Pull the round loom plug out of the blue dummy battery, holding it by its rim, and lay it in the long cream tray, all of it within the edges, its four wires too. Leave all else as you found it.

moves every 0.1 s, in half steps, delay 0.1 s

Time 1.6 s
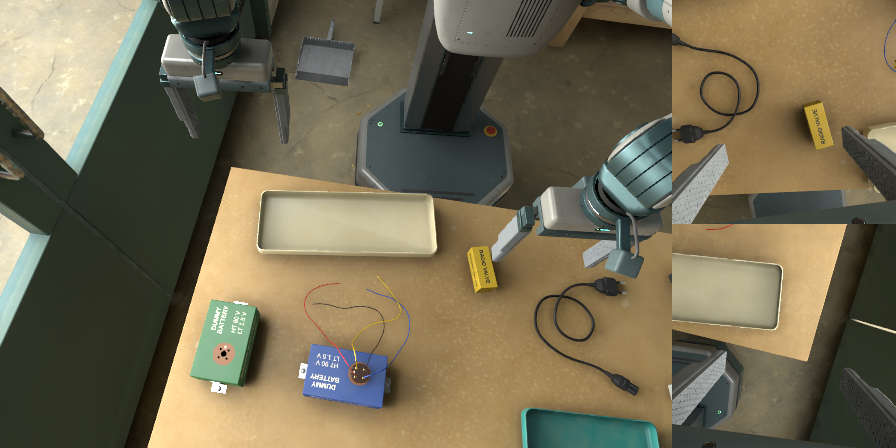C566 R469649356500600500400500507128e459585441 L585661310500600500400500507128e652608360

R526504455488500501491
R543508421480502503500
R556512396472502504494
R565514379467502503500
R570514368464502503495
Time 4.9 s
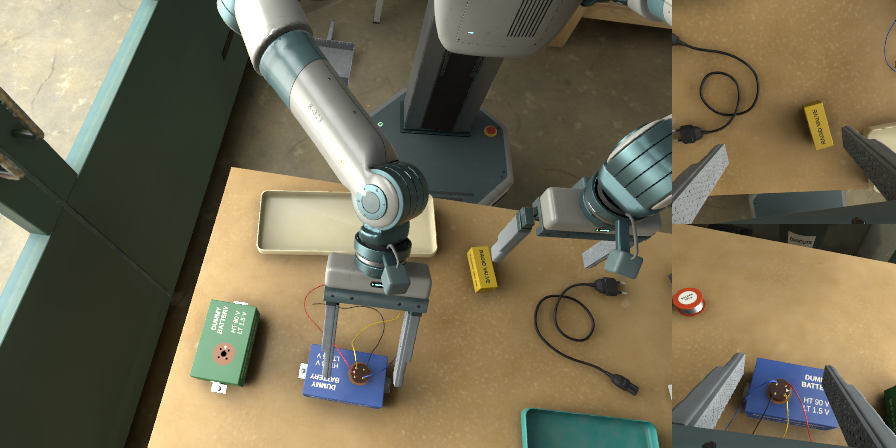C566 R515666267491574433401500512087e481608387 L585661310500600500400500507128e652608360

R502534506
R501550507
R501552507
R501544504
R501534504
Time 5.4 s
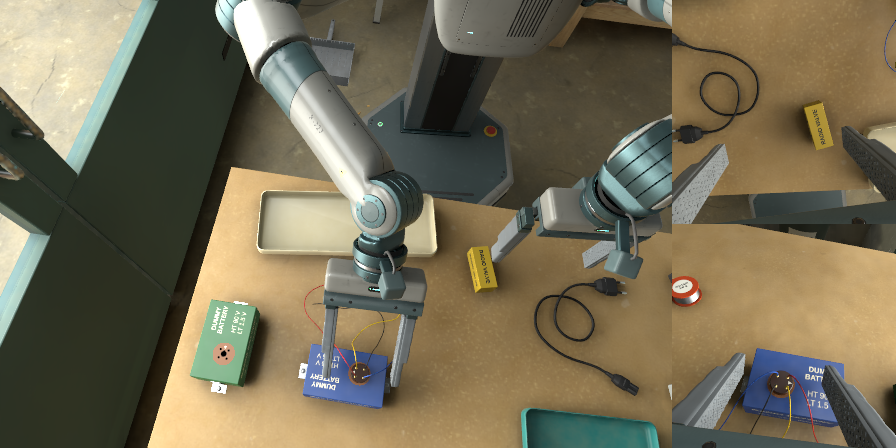C566 R515674268491574433401500513087e480610387 L585661310500600500400500507128e652608360

R502520503
hold
hold
R502500503500500500460
R501498502500500500460
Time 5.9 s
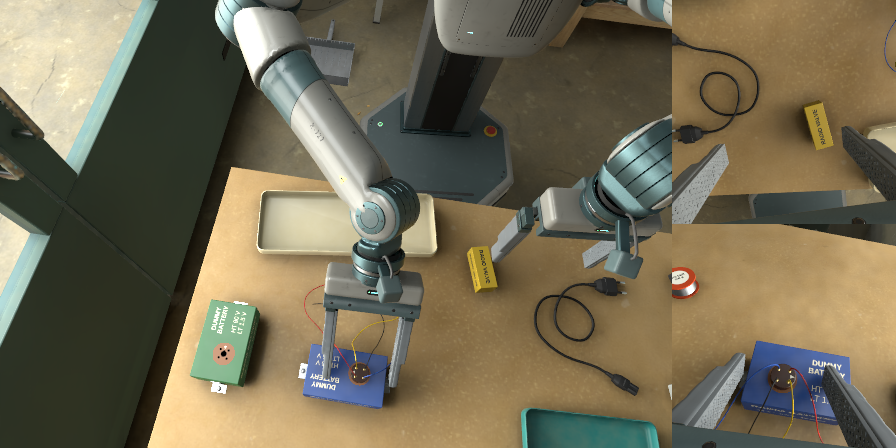C566 R515677268491574433401500512087e479612386 L585661310500600500400500507128e652608360

R501498502500500500460
R501496502500500500460
R502496503500500500461
hold
hold
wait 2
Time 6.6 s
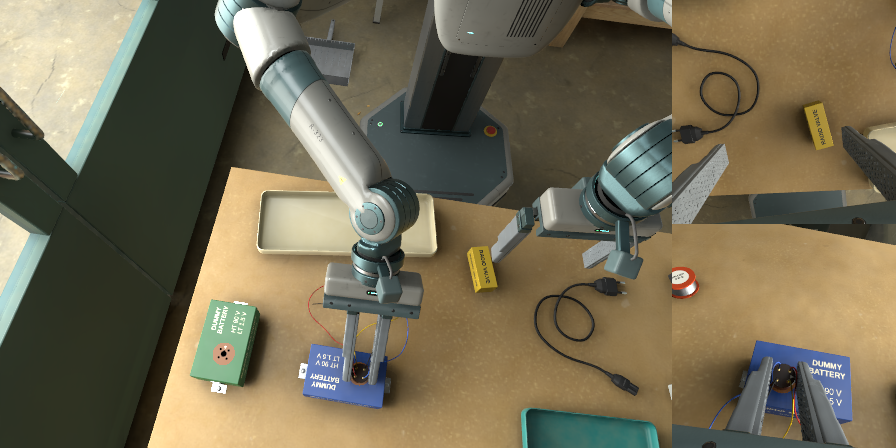C566 R515678268492574433401500512027e479612386 L585661309500600500400500507128e652608360

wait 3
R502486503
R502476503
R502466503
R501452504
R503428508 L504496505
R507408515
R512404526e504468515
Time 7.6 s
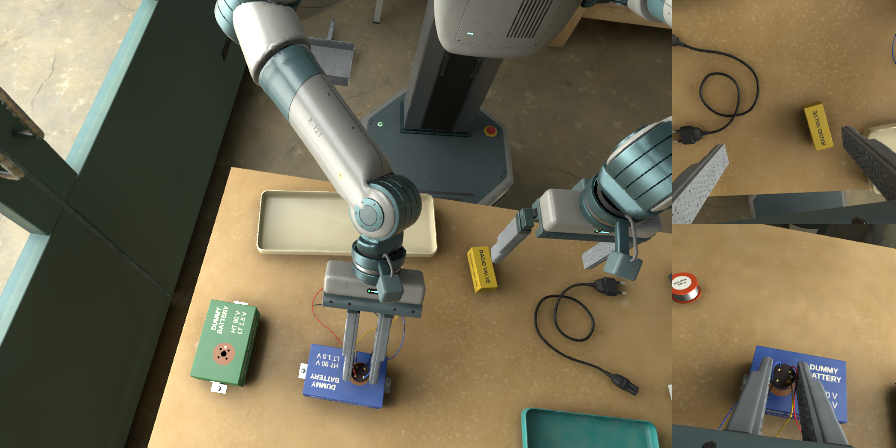C566 R515672268492574433401500512027e480609387 L585661309500600500400500507128e652607360

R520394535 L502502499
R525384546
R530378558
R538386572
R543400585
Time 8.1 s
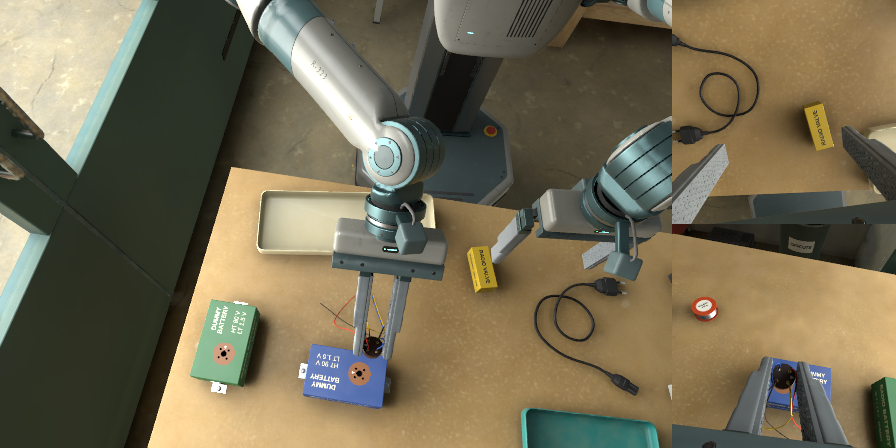C566 R519651275492574433401500512027e480600393 L585662309500600500400500507128e652608360

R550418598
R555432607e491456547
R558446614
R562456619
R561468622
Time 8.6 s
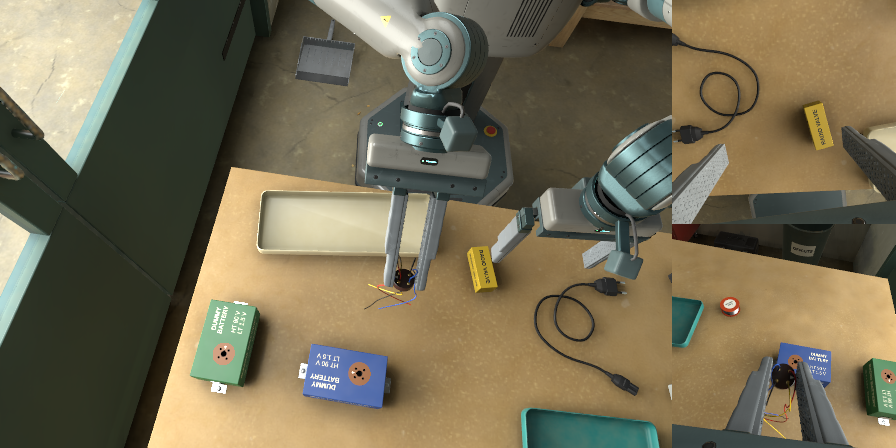C566 R528634294491573432401500512027e478589404 L585661309500600500400500507128e652608360

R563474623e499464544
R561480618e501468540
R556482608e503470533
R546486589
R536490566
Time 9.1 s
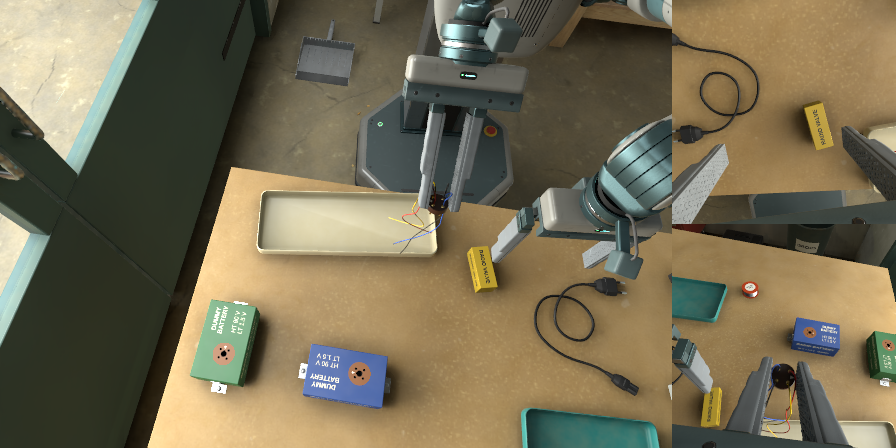C566 R539629317491573432401500513027e477581414 L585661309500600500400500507128e652608360

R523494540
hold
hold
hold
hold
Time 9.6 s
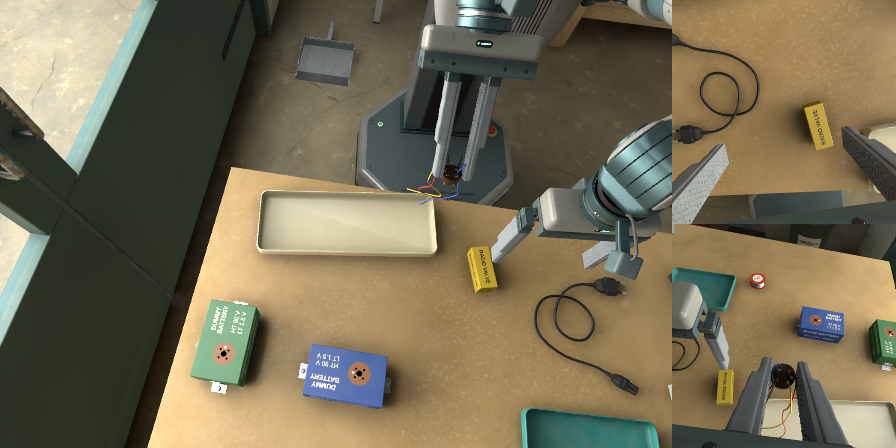C566 R544628325491574433401500513027e478578417 L585661309500600500400500507128e652608360

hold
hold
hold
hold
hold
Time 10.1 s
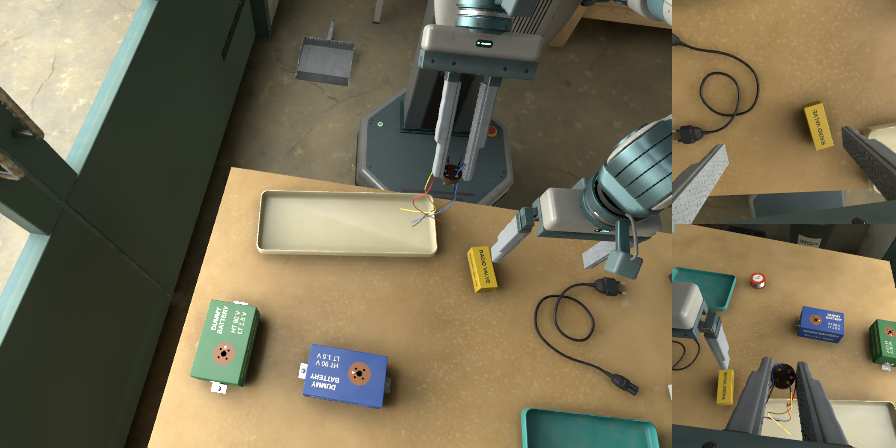C566 R544628325492574433401500512027e478578417 L585661309500600500400500507128e652608360

hold
hold
hold
hold
hold
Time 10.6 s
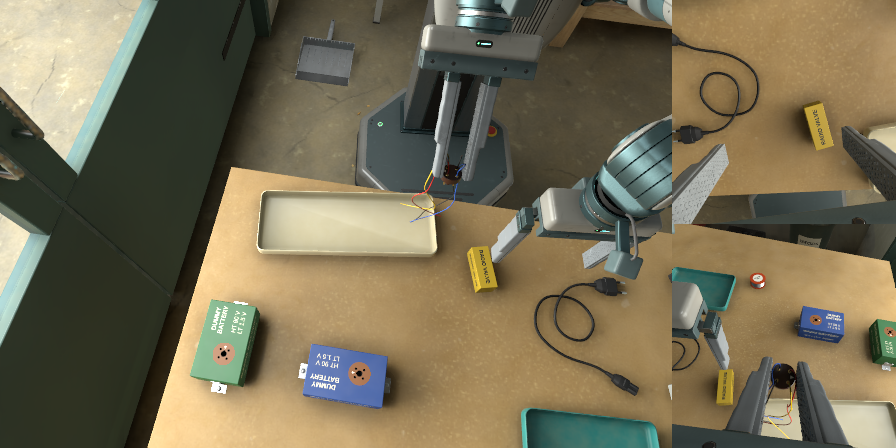C566 R544628325492574433401500512027e478578417 L585661309500600500400500507128e652608360

hold
hold
hold
hold
hold
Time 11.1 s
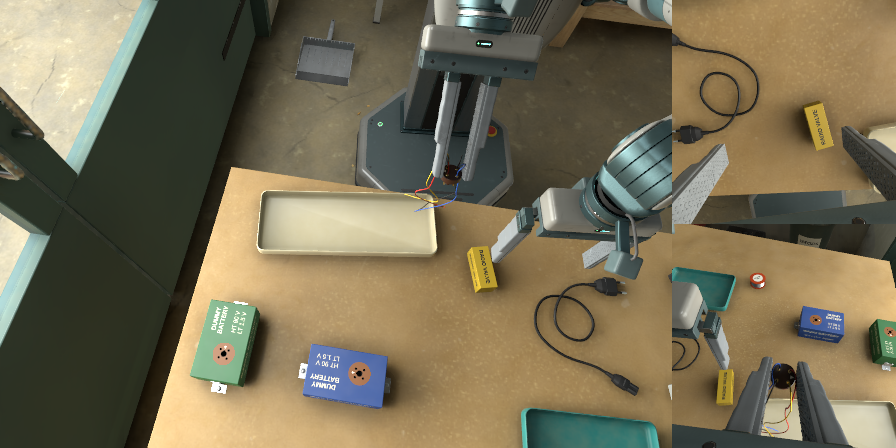C566 R544628325492574433401500512027e478578417 L585661309500600500400500507128e652608360

hold
hold
hold
hold
hold
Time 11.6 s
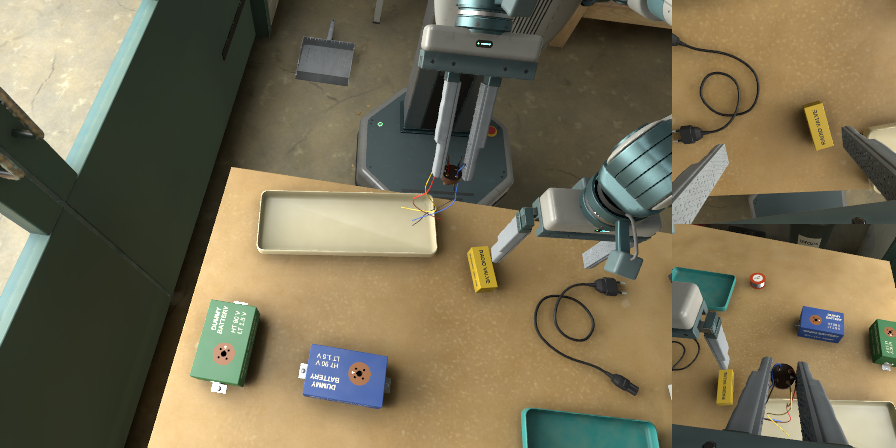C566 R544628325492574433401500512027e478578417 L585661309500600500400500507128e652608360

hold
hold
hold
hold
hold
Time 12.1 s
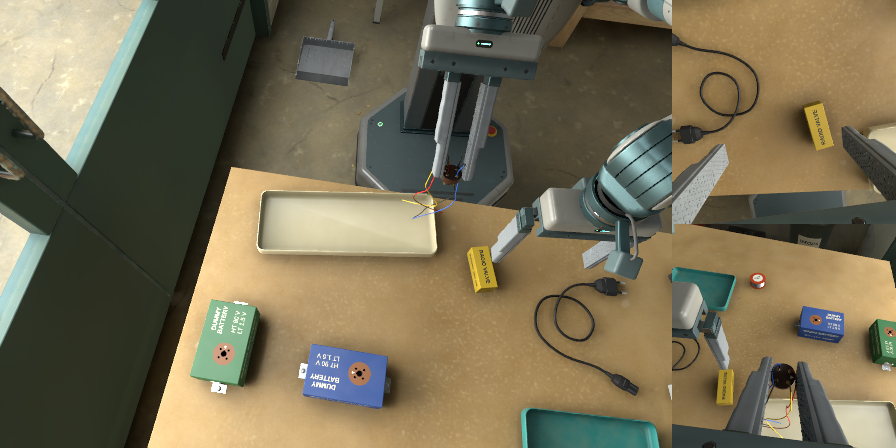C566 R544628325492574433401500512027e478578417 L585661309500600500400500507128e652608360

hold
hold
hold
hold
hold
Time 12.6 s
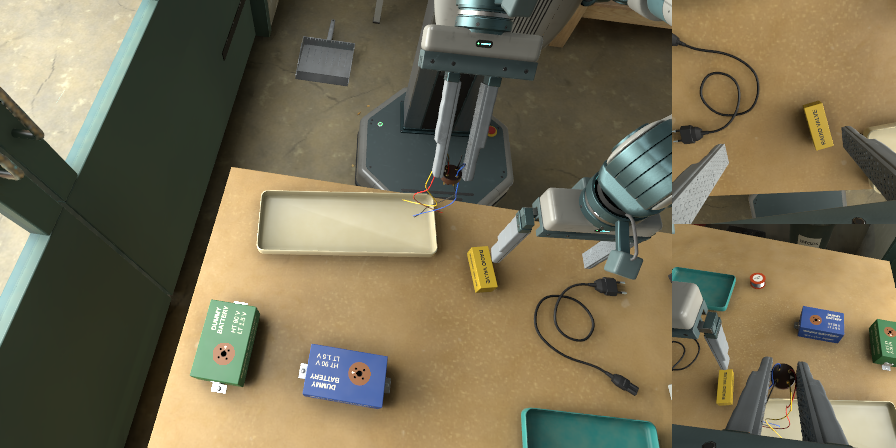C566 R544628325492574433401500512027e478578417 L585661309500600500400500507128e652608360

hold
hold
hold
hold
hold
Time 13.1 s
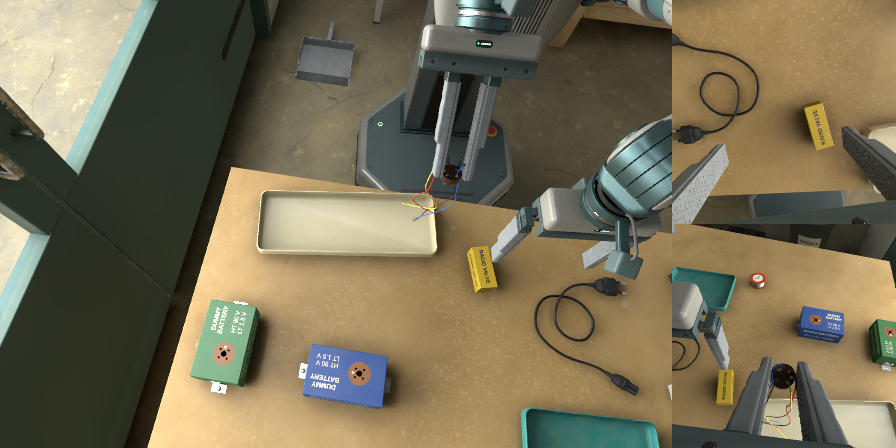C566 R544628325492574433401500512027e478578417 L585661309500600500400500507128e652608360

hold
hold
hold
hold
hold
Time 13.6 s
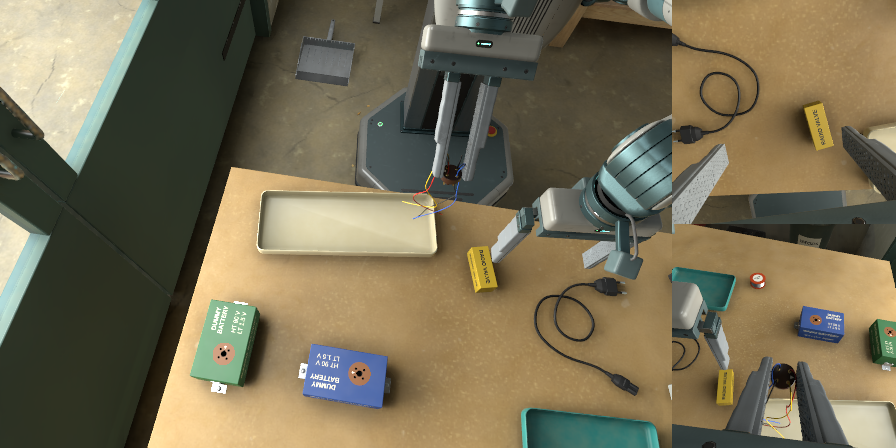C566 R544628325492574433401500512027e478578417 L585661309500600500400500507128e652608360

hold
R498516501503506500500
R491534502504514499500
R477562503507524499500
R462576507510532497500e500528464
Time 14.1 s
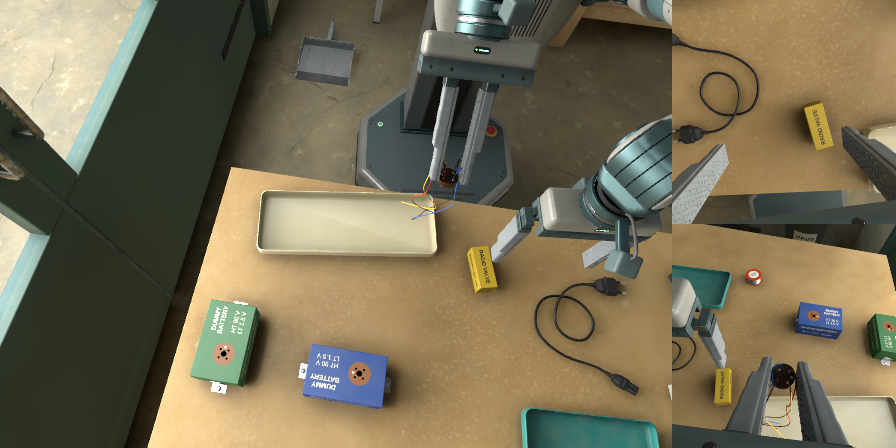C566 R543631325489575435401500517027e479578416 L585661309500600500400500507128e652608360

R457572510514536492500e488542459
R457558513516538485500e483544465
R452548517518540481500e478536479
R443546521518540478500e474534492
R438550525518540478500e466534499
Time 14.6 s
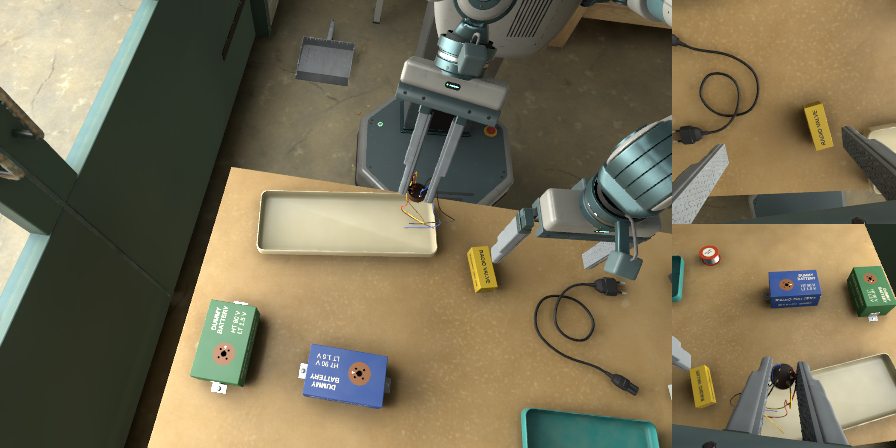C566 R534644327480582447409505541027e477583411 L585662309500600500400500507128e652608360

R434552526518540478500e464536503
R433552524518542478500e462536504
R434552523518542478500e464538505
R436550525518540478500e464540505
R436550525518540478500e462542507
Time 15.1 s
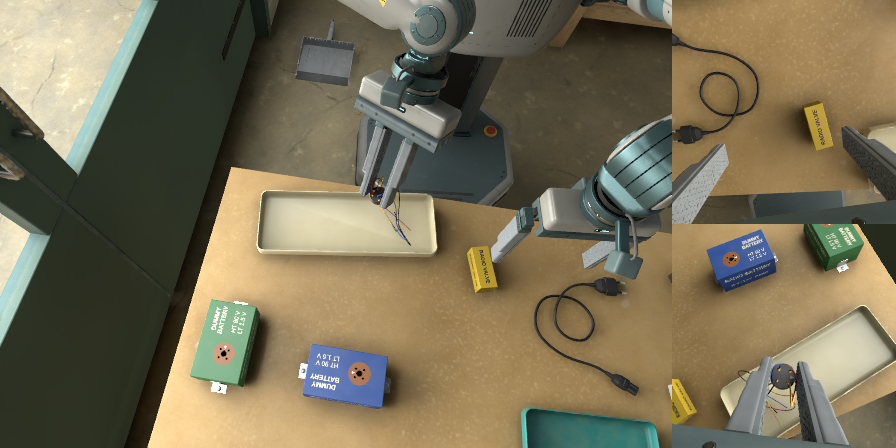C566 R520655331481591464426511566027e470590412 L585661309500600500400500507128e652608360

R436550525518540478500e466534511
R436550525518540478500e467530516
R436550525518540478500e468532514
R437548523517540479500e467538513
R437550523518540478500
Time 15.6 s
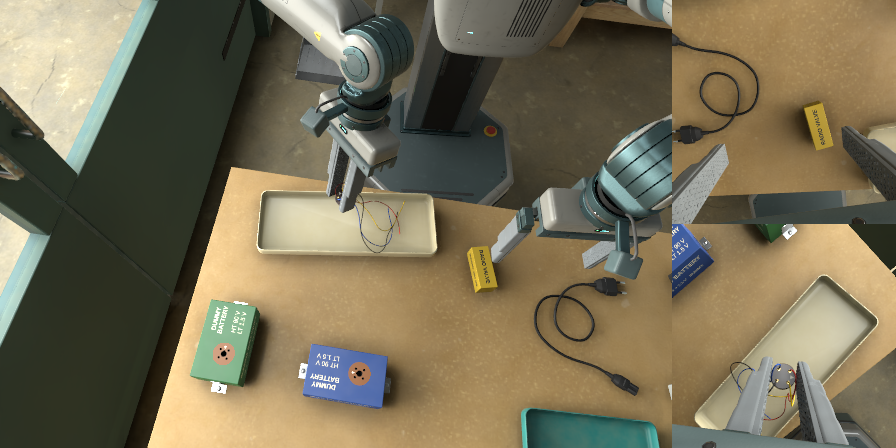C566 R507665336488597480448511585027e462597415 L585661309500600500400500507128e652608360

R437548523518540478500
R439548522518540478500
R440548524518540481500
R447542520518538481500
R457536516517534482500
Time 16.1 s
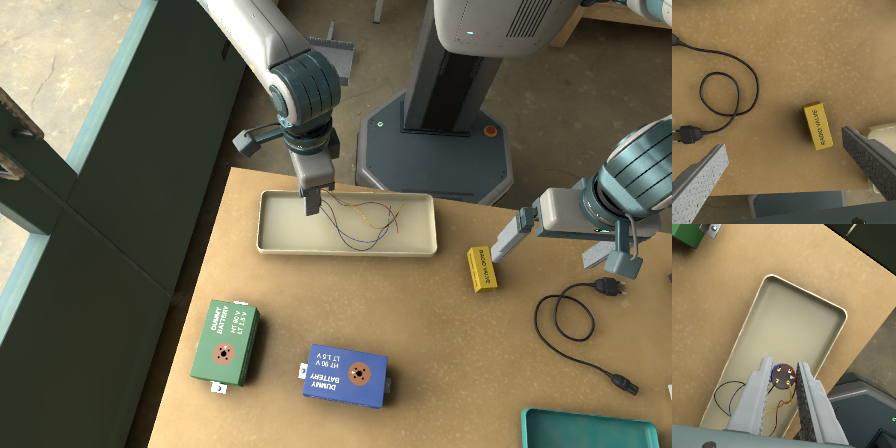C566 R494676340500600495475505597027e455605419 L585661309500600500400500507128e652608360

R463530511512526486500
R465530504507518489500
R466532496
R466536489502504496500e491532492
R473536488
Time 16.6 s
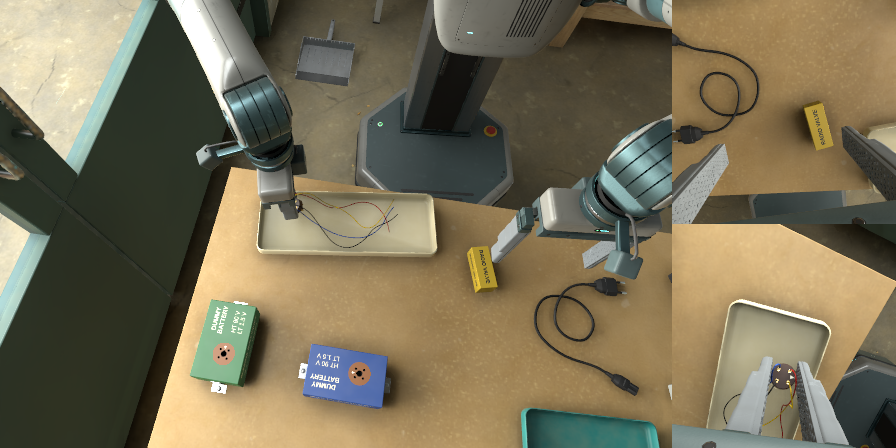C566 R486683341509600501490499600027e451611420 L585661309500600500400500507128e652608360

R481532489499500498500
R491520495
hold
hold
hold
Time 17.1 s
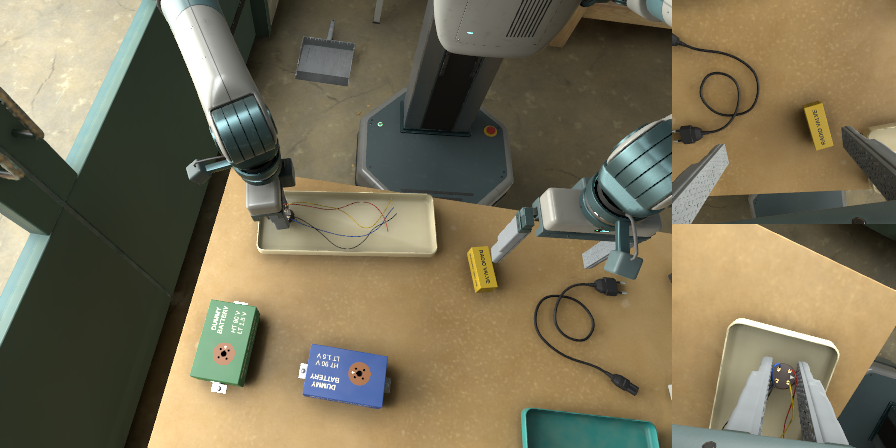C566 R483688339510600501491500600027e450615419 L585661309500600500400500507128e652608360

hold
R501500502500500500530
hold
hold
hold
R502484503
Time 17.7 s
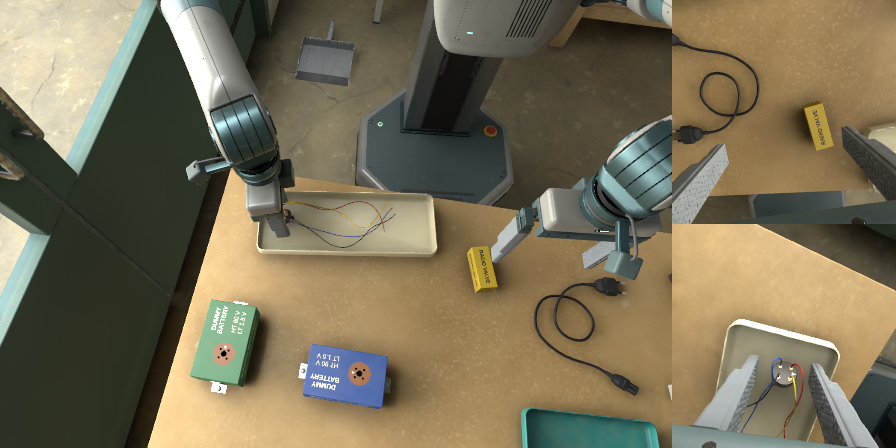C566 R483688339510600501491500600057e450615419 L585661309500600500400500507128e652608360

R502462503
R504432505
R506404508
R508386514
R512378521e515458509
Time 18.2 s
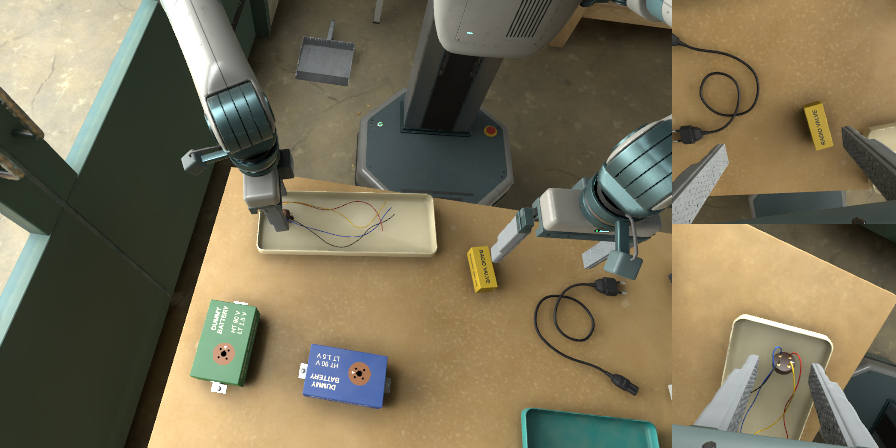C566 R483680339510600501491500600057e451612420 L585661309500600500400500507128e652608360

R512388526e513462507
R511408524e512470506
R509436518e510478503
hold
hold
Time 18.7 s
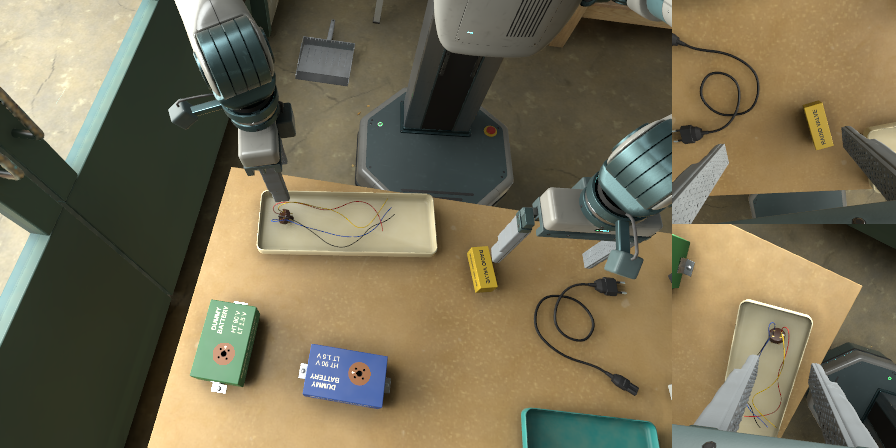C566 R484660343510600501491500600057e453604423 L585661309500600500400500507128e652608360

R502494503
hold
hold
hold
hold
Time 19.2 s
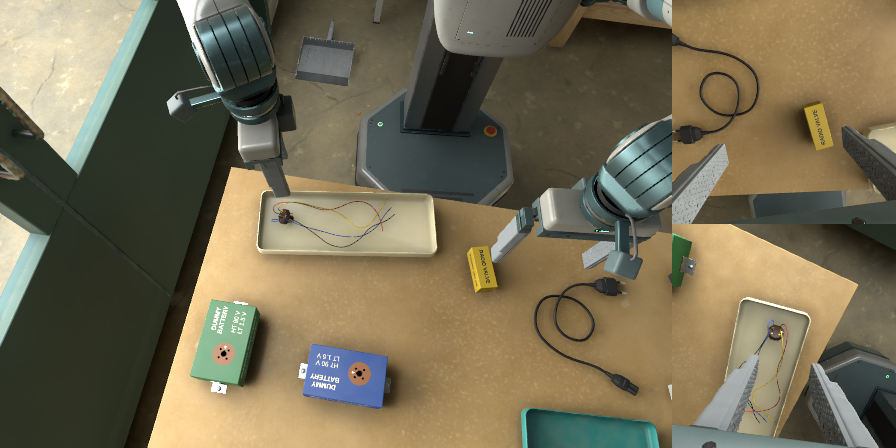C566 R485658343510600501491500600057e453604423 L585661309500600500400500507128e652608360

hold
hold
hold
hold
hold
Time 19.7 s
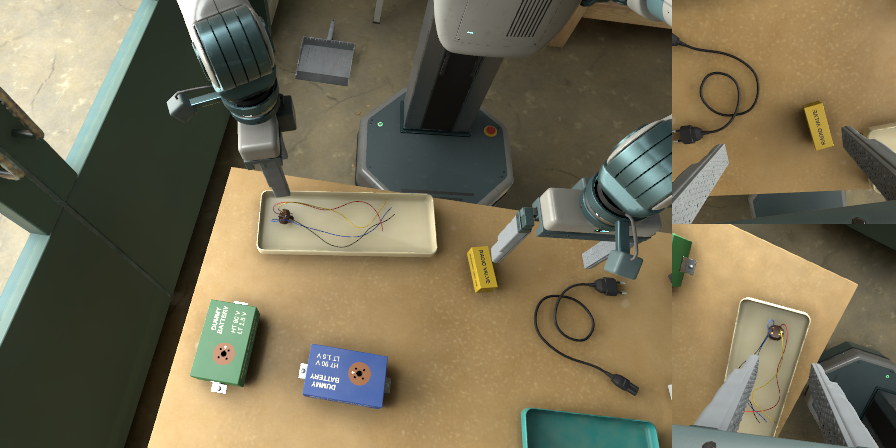C566 R485658343510600501491500600057e453604423 L585661309500600500400500507128e652608360

done
